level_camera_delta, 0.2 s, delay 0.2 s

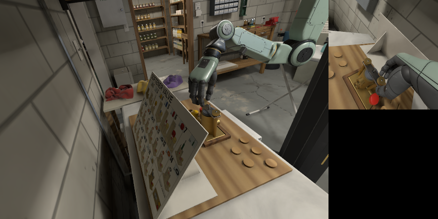R 123 318 529, -3 100 -2, -74 -3 -67, 34, tips 20 29 149, 31 82 150, 9 82 150, -13 48 79. Base. Camera 476, -7 55 83, 99 13 0

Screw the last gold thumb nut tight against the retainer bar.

R500500500500481499488t499507499i500495500m500493500r500500500 B500500500
